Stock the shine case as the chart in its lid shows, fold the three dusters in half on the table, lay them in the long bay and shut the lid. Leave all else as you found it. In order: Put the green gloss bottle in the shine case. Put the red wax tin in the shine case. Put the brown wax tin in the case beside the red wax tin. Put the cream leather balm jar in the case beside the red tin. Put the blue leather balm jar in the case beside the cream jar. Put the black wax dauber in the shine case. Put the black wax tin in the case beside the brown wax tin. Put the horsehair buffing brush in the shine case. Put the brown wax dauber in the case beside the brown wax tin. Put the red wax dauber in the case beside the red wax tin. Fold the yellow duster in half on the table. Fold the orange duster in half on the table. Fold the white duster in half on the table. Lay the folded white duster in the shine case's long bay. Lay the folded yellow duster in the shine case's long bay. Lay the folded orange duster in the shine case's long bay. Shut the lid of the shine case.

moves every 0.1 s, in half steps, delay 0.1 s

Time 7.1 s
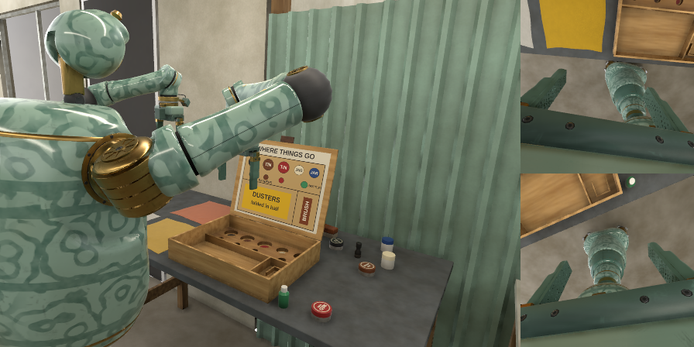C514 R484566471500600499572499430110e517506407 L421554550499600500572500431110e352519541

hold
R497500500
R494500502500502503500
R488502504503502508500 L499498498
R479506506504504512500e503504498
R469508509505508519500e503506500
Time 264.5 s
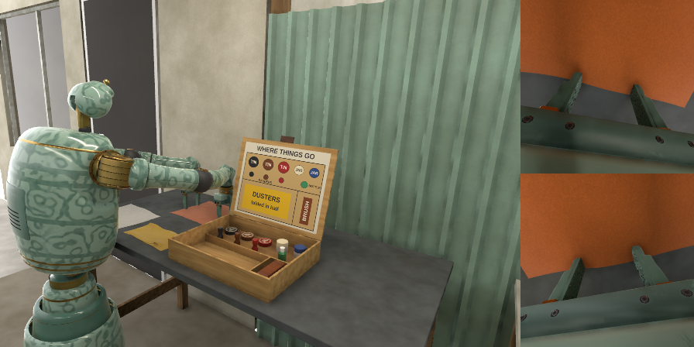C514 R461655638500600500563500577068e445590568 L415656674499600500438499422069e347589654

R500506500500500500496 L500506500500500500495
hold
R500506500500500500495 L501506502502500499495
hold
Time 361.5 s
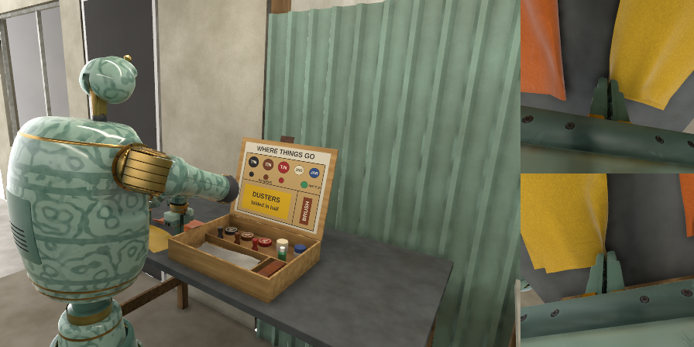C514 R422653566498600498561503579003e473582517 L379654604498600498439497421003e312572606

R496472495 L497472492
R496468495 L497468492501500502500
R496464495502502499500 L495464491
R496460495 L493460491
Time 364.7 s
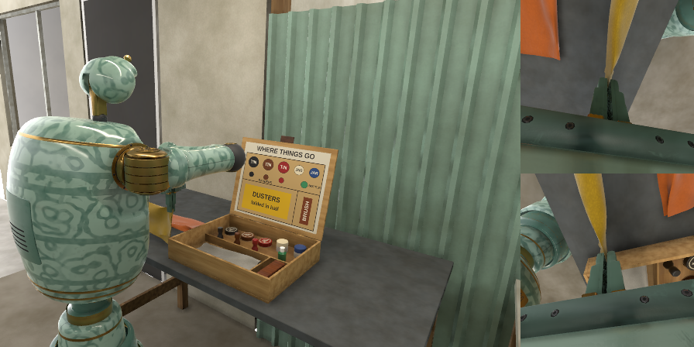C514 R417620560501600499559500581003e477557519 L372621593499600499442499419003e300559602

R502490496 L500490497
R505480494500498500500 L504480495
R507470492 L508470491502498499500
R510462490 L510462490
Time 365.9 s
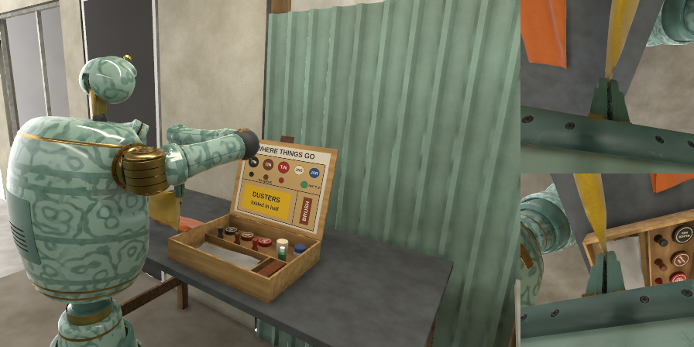C514 R431601549500600500558500581003e491544505 L385602582500600500443500418003e320550610

R554490456 L554490456
R556492454 L553492454
R556496454e536510439 L553494454
R553498454 L554496456
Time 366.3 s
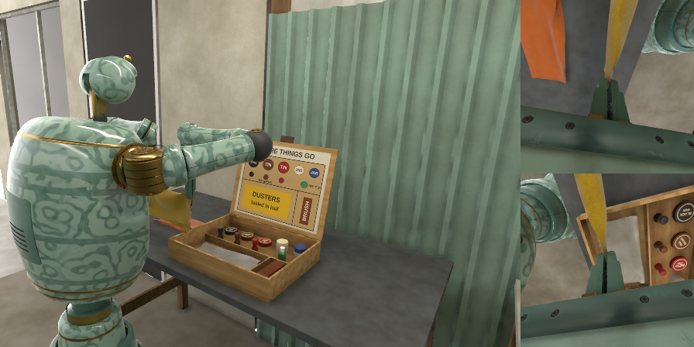C514 R442599540500600500558500581003e500544492 L396601572499600500442500419003e338546613

R553498454 L554498456
R555498453 L556498454
R555500453 L555500453
R555500453 L553500454
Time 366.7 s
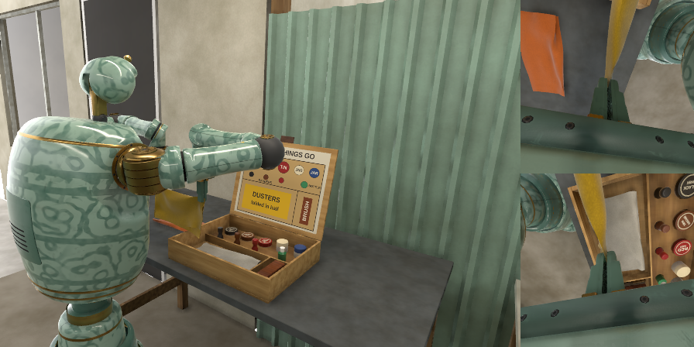C514 R453599531499600500558500581003e505546480 L407600564499600500442500419003e352544611

R553500454 L553498454
R553500454 L554498456
R554498456 L554498456e569500472
R556498454 L556498454e568500467
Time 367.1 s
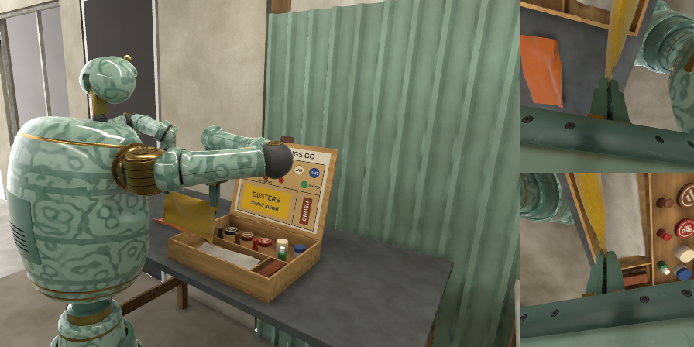C514 R464599521499600500558500581003e509548464 L418600554499600500442500419003e369542607

R553500454 L553500454e564502465
R553500454 L553500454e560500464
R550502456 L548502458e555500463
R543504461 L543504464e546504467
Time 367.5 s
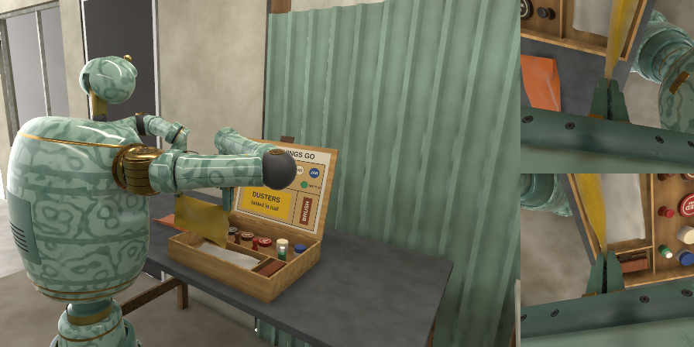C514 R476599512499600500558500581003e509550447 L430600544499600500442499419003e383542599

R534510469 L534510469500500497500e536512475
R526516475 L523516474
R517518479 L515518481
R512514486 L511514484
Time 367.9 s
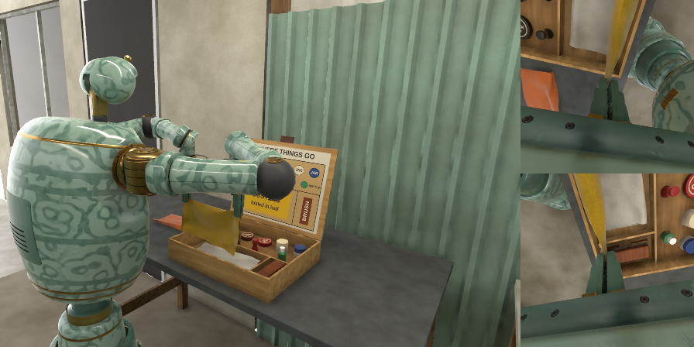C514 R484602505499600500558500581003e507552436 L438603537500600500442500418003e391544593

R505508494 L505508491
hold
R499500498
hold
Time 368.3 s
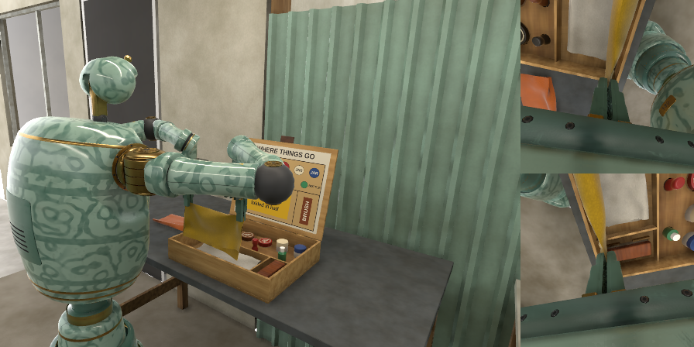C514 R486604503499600500558500581003e506554433 L439605535500600500442500419003e393545591

hold
hold
hold
hold
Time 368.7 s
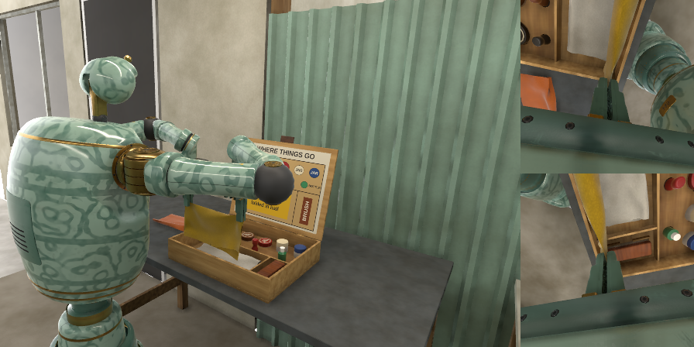C514 R486604503499600500558500581003e506554433 L439605535500600500442500419003e393545591

hold
hold
hold
hold
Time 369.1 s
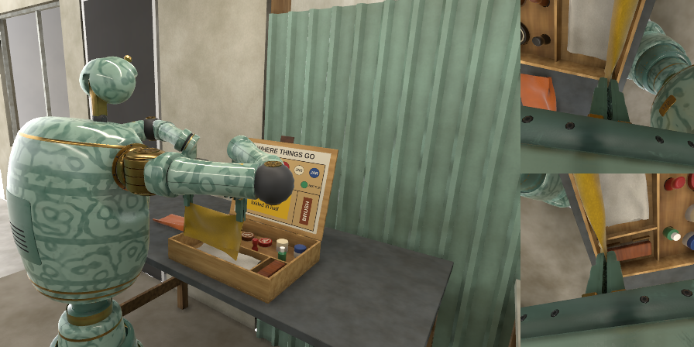C514 R486604503499600500558500581003e506554433 L439605535500600500442500419003e393545591

hold
hold
hold
hold
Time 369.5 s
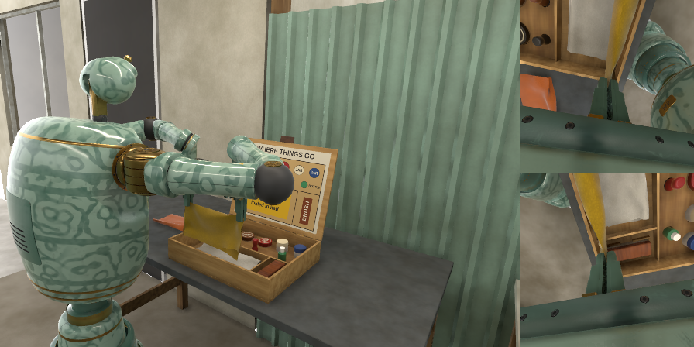C514 R486604503499600500558500581003e506554433 L439605535500600500442500419003e393545591

hold
R500504500 L498504497
R499510498 L498510497
R496516498 L496516495
R496520498500500497500 L495520494
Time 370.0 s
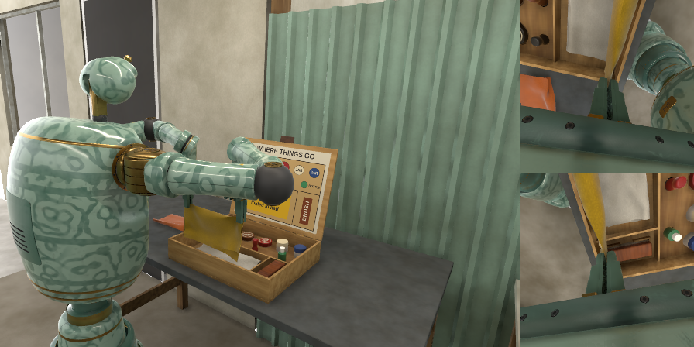C514 R485606503499600500558500581003e506554433 L439607534500600500442500418003e394546591

R498524497 L494524495
R496528495 L494528495
R496532495 L494532492
R498534497 L494536492
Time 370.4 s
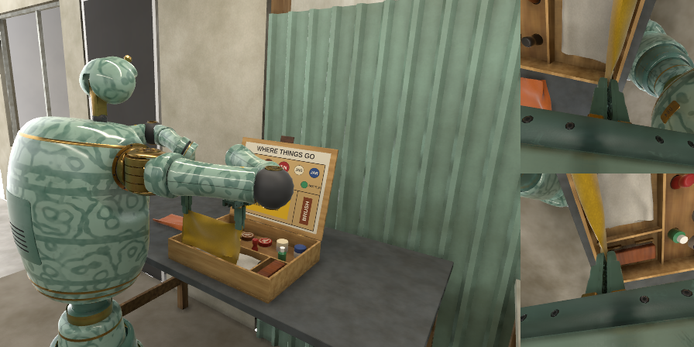C514 R485611502500600500558500581003e506556433 L438612533500600500442500419003e394549591

R499536498 L496536495
R500536500 L500538500501500502500
R504534505 L504536505
R506532511498500501500 L506532511498500501500
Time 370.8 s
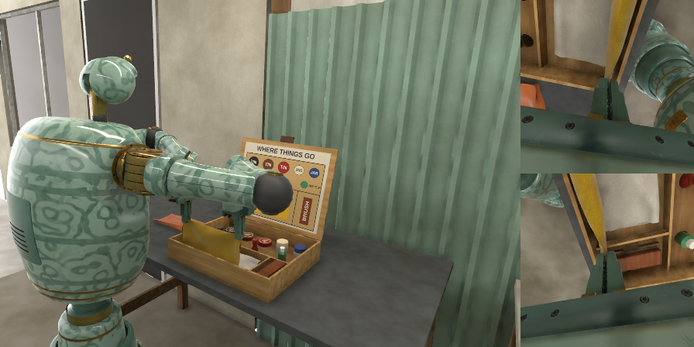C514 R485619502500600500558500581003e506559432 L438620533499600501442500419003e395555591

R509528515 L511528517e491536507
R513526520498500501500 L514526522496500501500e489534506
R517522522497500502500 L516524523497500502500e489526506
R517520522497500502500 L517520525497500502500
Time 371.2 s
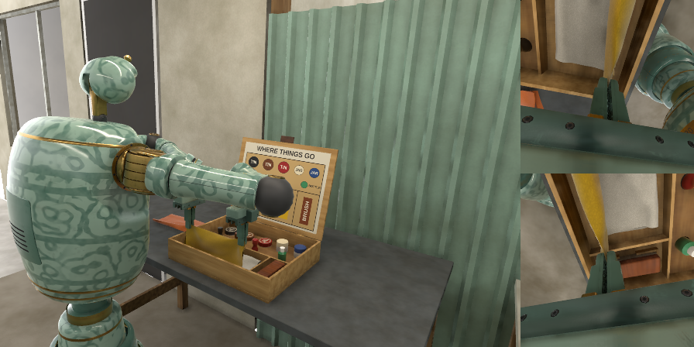C514 R487626506499600498558502581003e507562436 L440627537498600498442497419003e394561592

R517520522497500502500 L517520525497500502500
R516522523497500502500 L517522525494500502500
R516522523496500501500 L517522525494500502500
R516524521496500501500 L516522523497500502500
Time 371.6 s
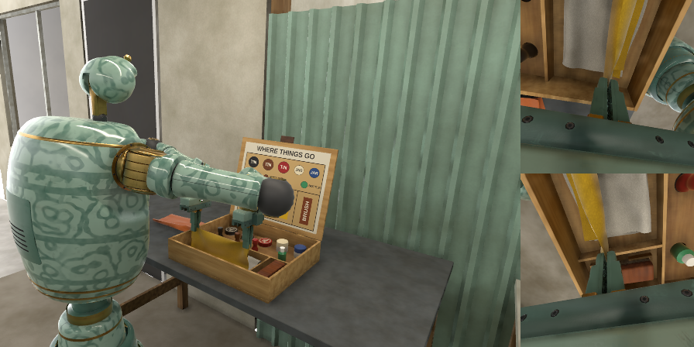C514 R492631511497600495558506581003e508565444 L444632543496600494442493419003e392568592

R516524521495500504500 L516522523497500502500
R515524519495500504500 L516524521497500502500
R515526519497500502500 L516526521495500504500
R512528519497500502500 L513528520495500504500
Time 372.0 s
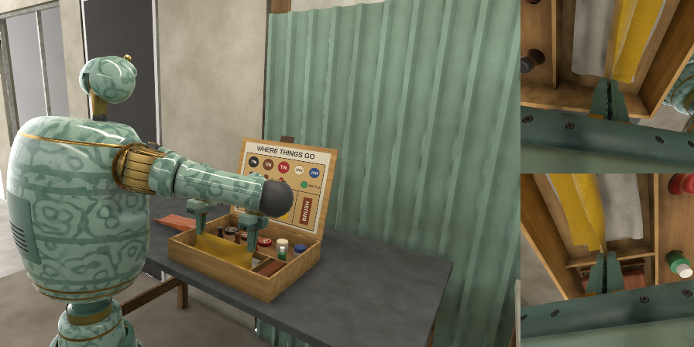C514 R495637516494599491558511581003e508568450 L448638547493599491442489419003e391572591

R511528517495500504500 L512528519494500502500
R511528514495500504500 L512530516496500501500
R510528513497500502500 L511528514497500502500
R509526511498500501500 L509526511497500502500
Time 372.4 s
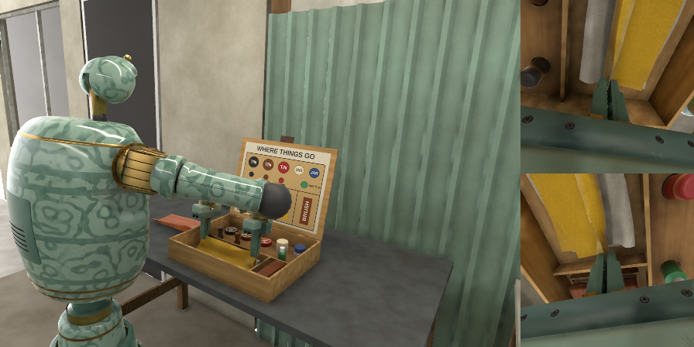C514 R497643519491599488558515580003e508571455 L451644551490599488442484420003e392577590

R506524508498500501500 L506524511
R505520506 L503522508
R504514505498500501500 L504516505500498500500
R502510503 L502510503498500501500
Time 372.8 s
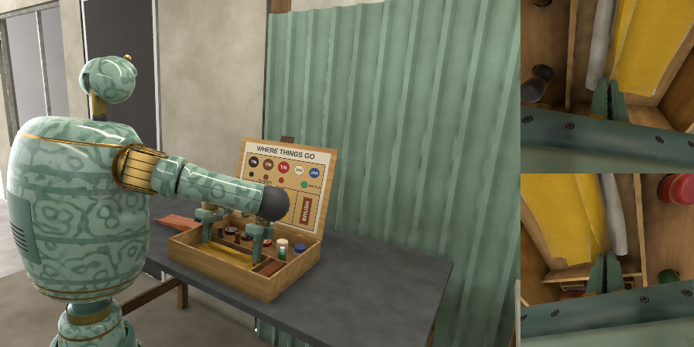C514 R499648521490599486558517580003e507574458 L452649553490599487443483420003e392580588

L501506502
hold
hold
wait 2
R499500498499500498519 L500498500500500500519
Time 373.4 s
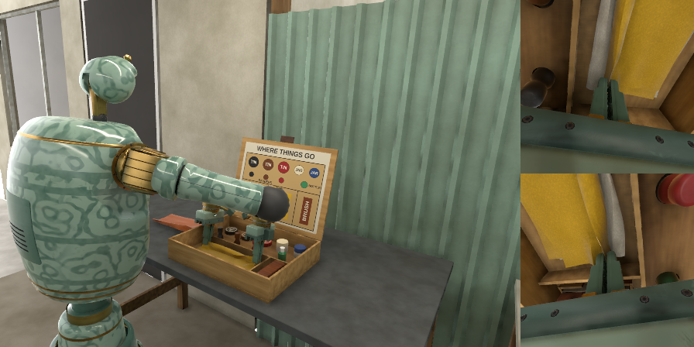C514 R499648521490599486558517580003e507574459 L452650553489598486443482420003e392580588

hold
R498500501500500500500
hold
hold
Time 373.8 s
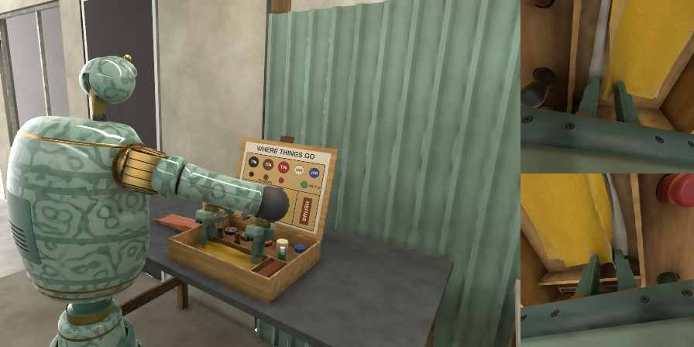C514 R499649521490599486558517580022e507574459 L452649553489598486443482420022e392580588

R499498498
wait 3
R494478492506500495504 L497478492506498495504
R488460484514500492500 L494460482514498489500
R479466473519500488500 L490466467519500485500
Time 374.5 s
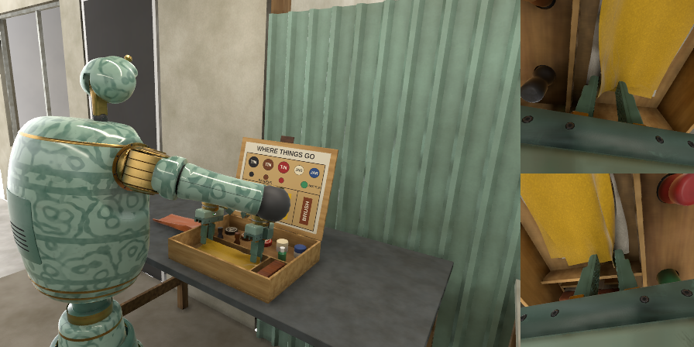C514 R498646520493599489558513580026e507573457 L452647552492599489443486419026e392579588

R473484468517500487500 L489484460519500485500
R481494479513500490500 L494496472513500490500
R492498493
hold
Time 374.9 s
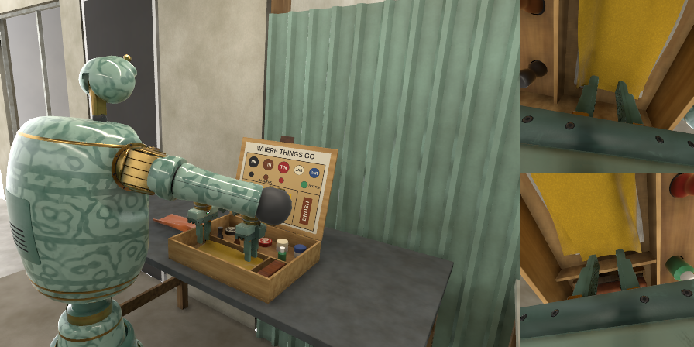C514 R494642515500600500559499581026e507571446 L450643546501600500442501418026e393575589

hold
R498502497 L498502494
R498508494 L495506491
R497514492 L494512489
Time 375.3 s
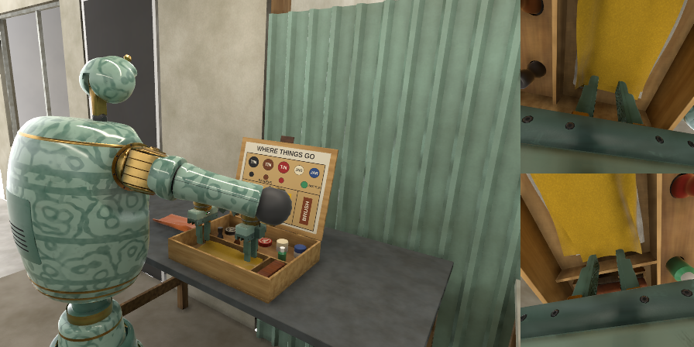C514 R494643515500600500559500581026e507571446 L450644545501600500442500418026e393575589

R494516492 L492516486
R491518489 L489518483501502502500
R493520488 L488518481
R494520489 L489518483
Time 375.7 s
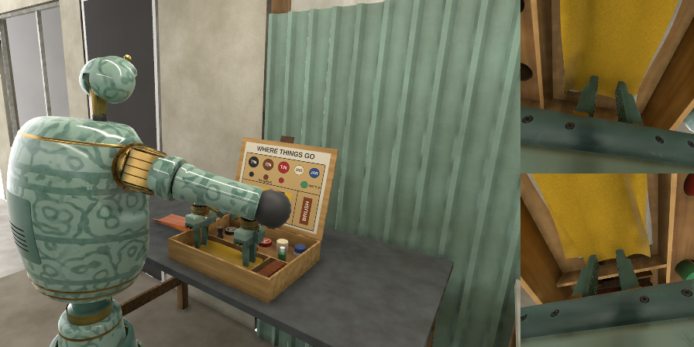C514 R492647513500600500559500581026e507573444 L448648542500600500442500419026e393578587

R493518491498500501500 L490518487
R494514492 L491514489
R496510495 L494508489
R498506497
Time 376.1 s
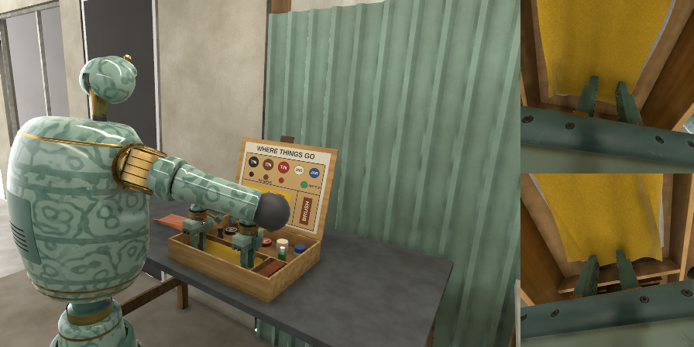C514 R491650511499600499559501581026e506574444 L447651540500600500442500419026e393579587

L499500498
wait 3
L500500500
R500500500 L500502500
hold
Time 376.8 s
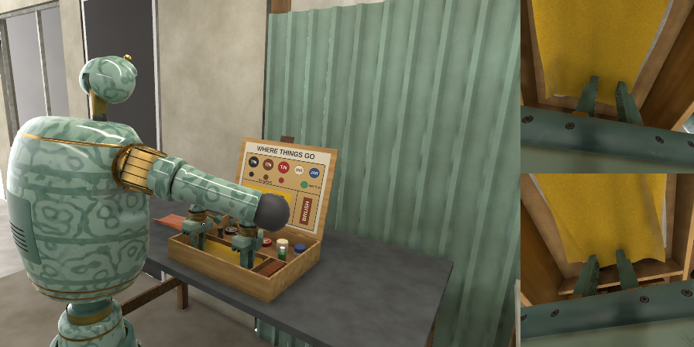C514 R491651511499600499559501581026e506574443 L446651539500600500442500419026e394580586

L499502498
R499500498
R499502498
L500502500
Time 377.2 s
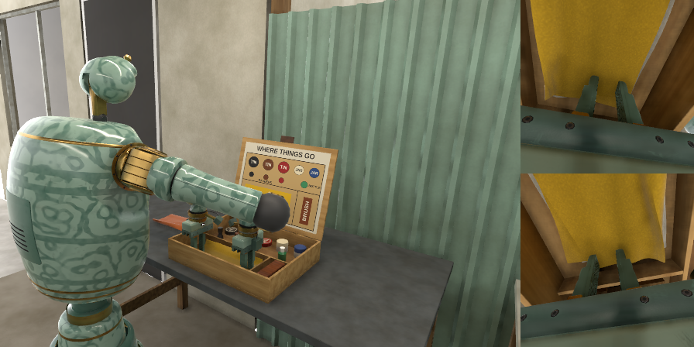C514 R491651511499600499559501581026e506575443 L446652539500600500442500419026e394580586

hold
R500500500
L499500498
R500502500 L499502498
R497502500 L497502500
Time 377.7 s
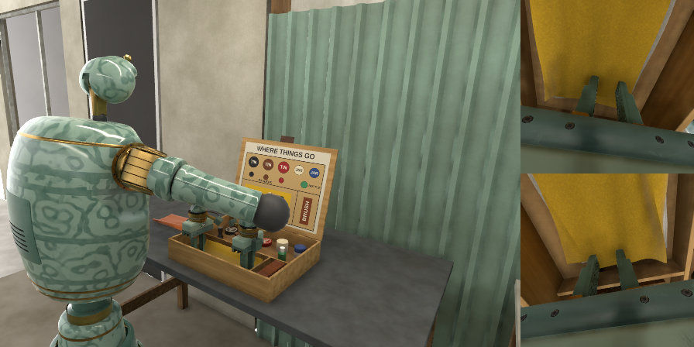C514 R491652511499600499559501581026e506575444 L447652539500600500442500419026e394580586

R493500498 L497502502
R491500495 L495502504
R491502495 L494502502
R489500496 L492502503
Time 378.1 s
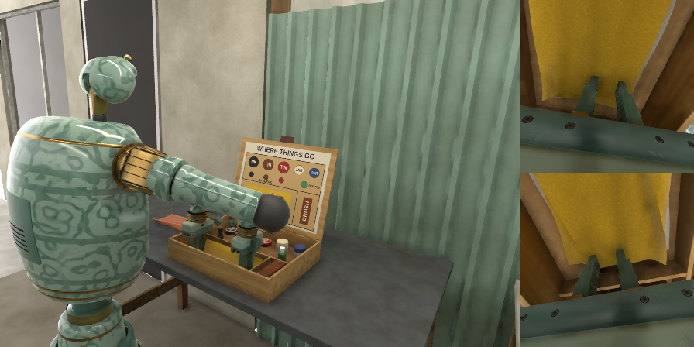C514 R490652511500600499559501581026e506575443 L446653539500600500442500419026e393581587

R488500494 L494502505
R488500494 L492500506
R488500494 L492502506
R489500496 L494502505
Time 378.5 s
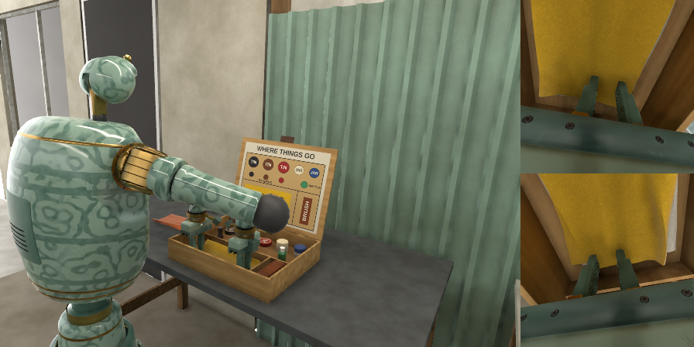C514 R488652510500600500559501581026e506575443 L445652540500600500442500419026e392580587

R489500496 L492502503
R488500494 L492502503
R488500494 L494500505
R489500496 L494500505
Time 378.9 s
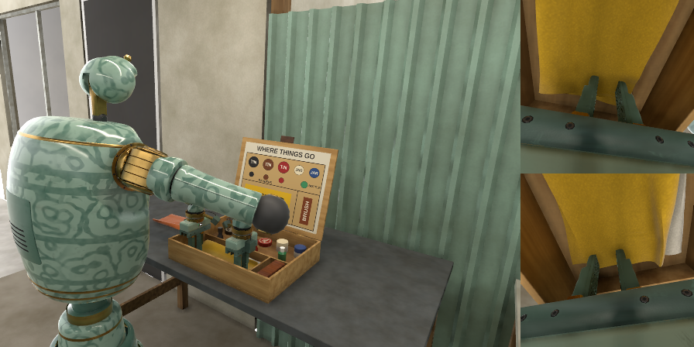C514 R486652509500600499559501581026e506575442 L444653541500600500442500419026e391580588

R493500498 L495502504
L497502502
R499500498
hold
hold
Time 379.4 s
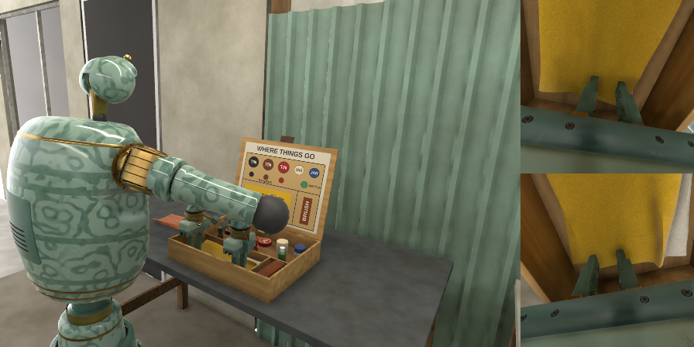C514 R485652508500600499559501581026e506575442 L443653541500600500442500419026e391580589

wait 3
R500488500 L498488501
R500474500 L498474501
R498460501 L500460500
R498448501 L500450500
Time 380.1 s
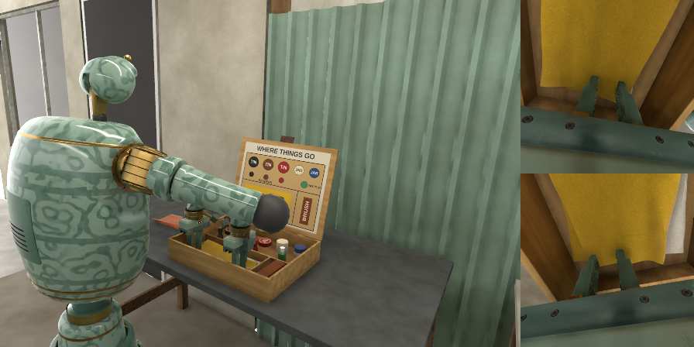C514 R485649508499600499559501581026e506574442 L443650541500600500442500419026e391579589

R496438505502502499500 L497438502
R493432511 L492434509
R486434528500500500500 L481436525498498501500
R478440547 L471442540
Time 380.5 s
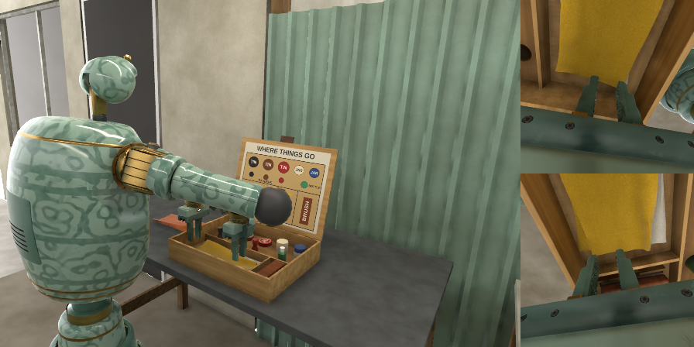C514 R484637509500600500559500581026e507569441 L443638542500600500442500419026e391570592

R472448562 L462452555
R467458571 L456460564
R459472575501498502500 L451470568
R455484575501498502503 L448480570501498502500e425494540
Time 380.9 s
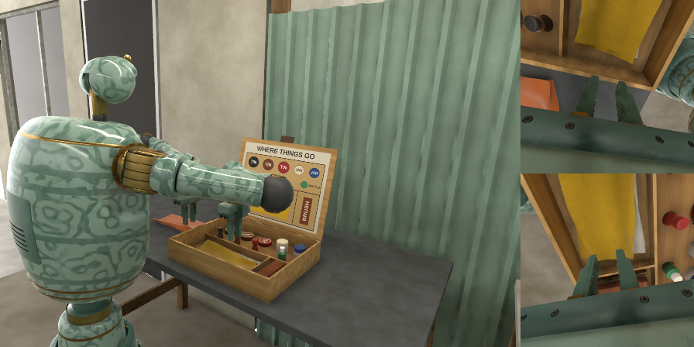C514 R479626521500600500559500581026e509565455 L435627553500600500442500418026e381561601

R452494575502498499500 L444492571e420502537
R452500578502496499500 L442502572502496499503
R450502579503496500500 L442504572502496499500
R449502578503496500500 L444504571501496502500
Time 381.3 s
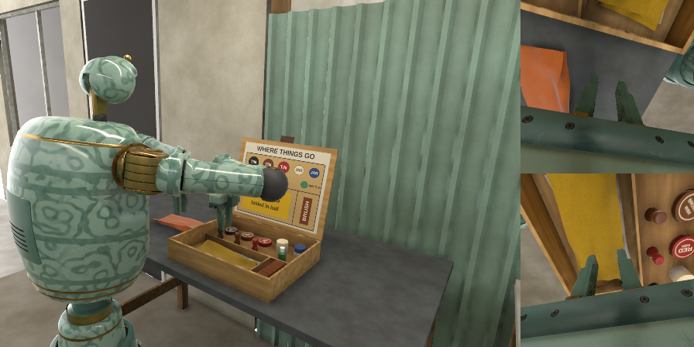C514 R469624538500600500557500582029e506565475 L424625569501600500444501417027e364561609

R449502578502496499500 L444502571501496502500
R449504578503496498500 L444502571503496500500
R450504576504496499500 L443502570502496499500
R450502576503496500503 L443504570502496499500
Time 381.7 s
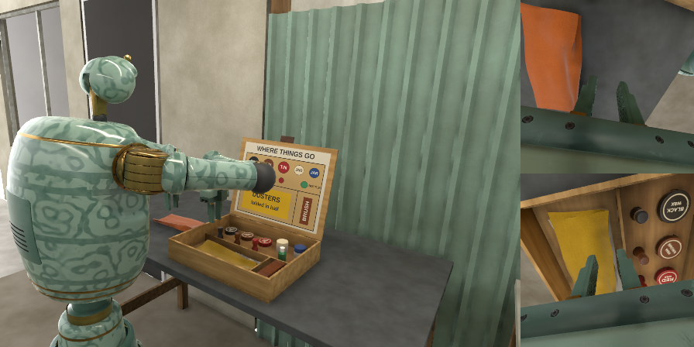C514 R457625557501600501554498584029e496566498 L410626586501600501446502416029e341561613

R452502578503496500500 L443504570503496500503
R452504578 L444504571503496500500
R452508575504496499500 L447506572502496499500
R453514574 L447514569500496500500
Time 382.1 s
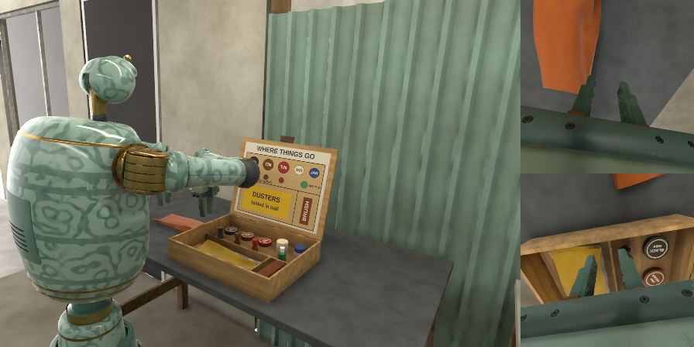C514 R447625571501600502553498585032e487567510 L400627600501600502448503414032e328561612

R460530569502498499500 L452530562
R468548563 L460546556
R477558548 L471556545
R484560535 L478558534
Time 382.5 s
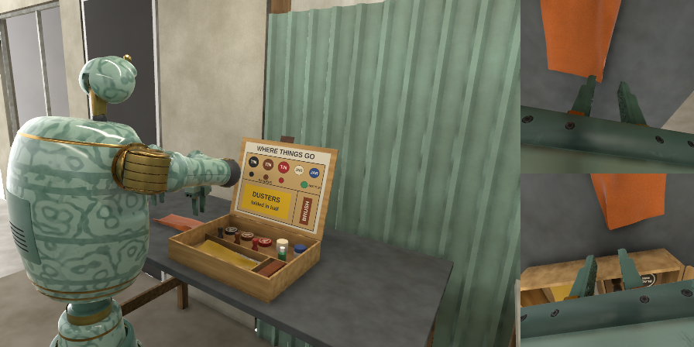C514 R438632586502600502551498586032e472571521 L390633614501600502450502414032e318564609

R492558519 L488554517
R498554507 L495548506
R501546502 L500540500
R503534500 L502532499
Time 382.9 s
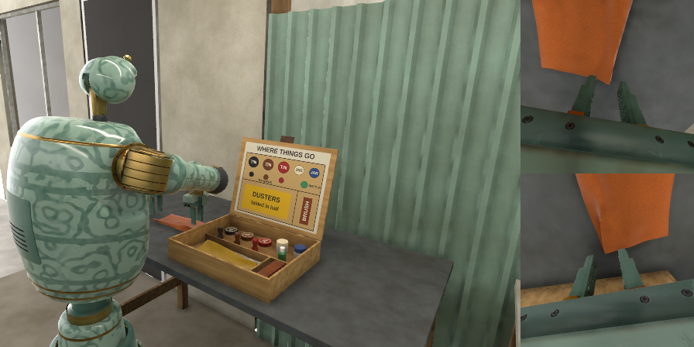C514 R436645591501600502551497586032e462579524 L386646619501600502450502414032e317570608

R502518499 L500516500
L499504498
hold
hold
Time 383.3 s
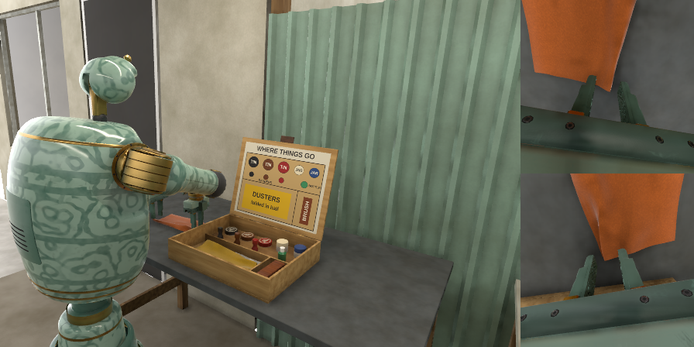C514 R436648592502600503551497586032e462580523 L386649619501600502450503414032e317571608

R496508501 L500508503502500499500
R492518503500498500500 L499516506502500499497
R490522503 L498520504
R490518503 L498520504502498499500
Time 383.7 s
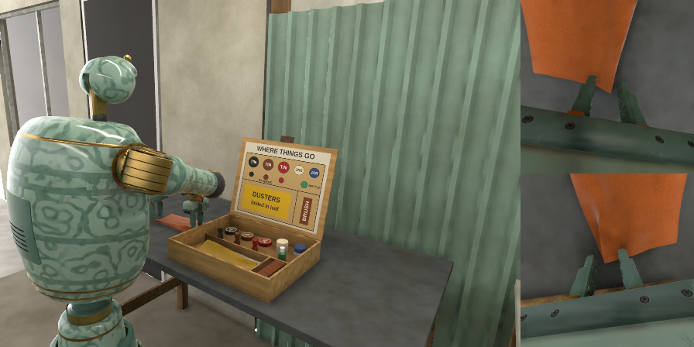C514 R435650592502600503551497586032e460581524 L386651619502600503450503414031e318571608

R496510501
L500502500
R500500500
hold
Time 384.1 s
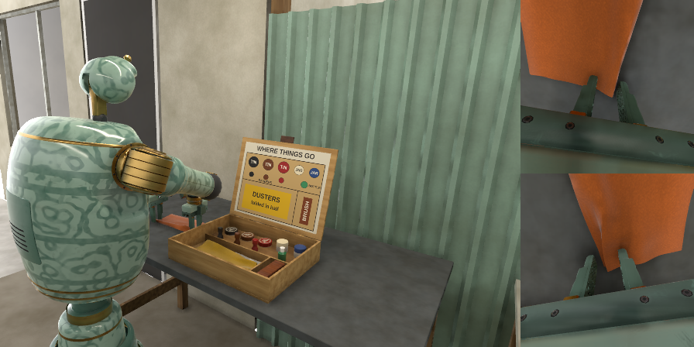C514 R434653592502600503550497586032e458583524 L386654620502600504451504413029e318572608

hold
hold
R499500498 L500500500
R499502498 L500502500
R500504500 L500504500
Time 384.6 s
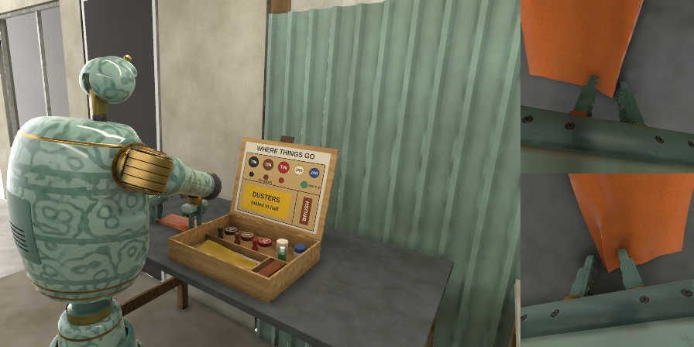C514 R434653592501600503551497586032e458583524 L386654620502600504451504413029e318573608

R500506500 L500506500
R500506500 L499506498
R502504499 L499504498
R502504499 L500504500
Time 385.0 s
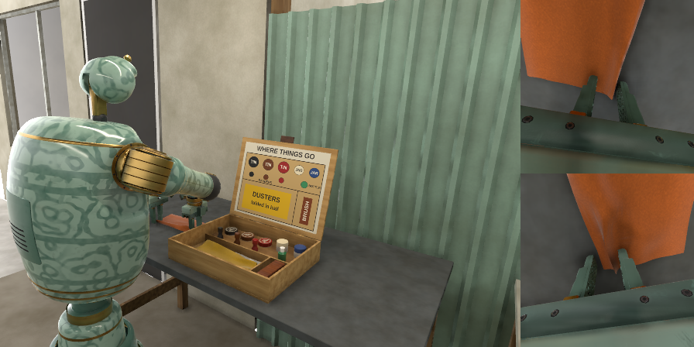C514 R434654593501600503551497586032e457583524 L386656620502600504451504413029e318573608

R500506497 L500506500
L500506500
R502504499500500500497 L500506500
hold
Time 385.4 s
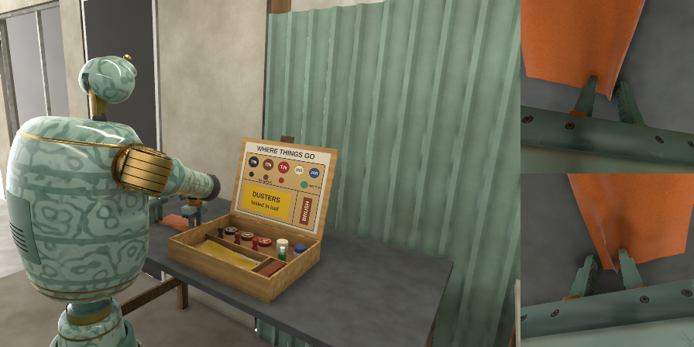C514 R434655592502600504550496586031e457584524 L386656620502600504451505413029e318573608

R500506500
R500506500498500501497 L500506500498500501497
R501504502 L501504502
R501504502498500501497 L501504502498502501497
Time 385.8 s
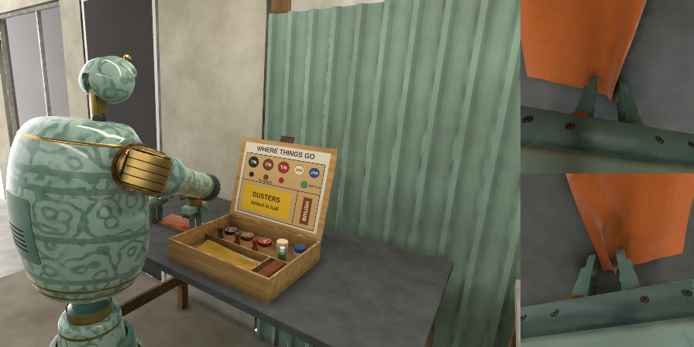C514 R434655593501600504550496586026e457584524 L386656620502600504451504413026e319573608

R501506502 L502506503
R501504502500500500497 L502506503500500500497
R502504503 L504504505
R502504503500500500496 L504506505500500500497
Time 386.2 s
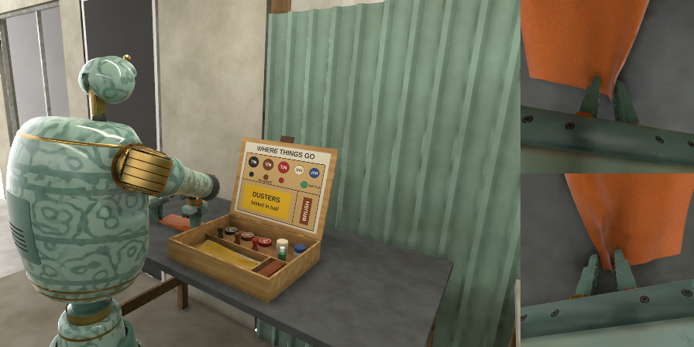C514 R434655593502600504550496586021e456584524 L387656621502600504450505413020e319574608

R504504505 L505506506
R504506505498500501495 L504504505498500501496
R504504505 L505504506
R504504505
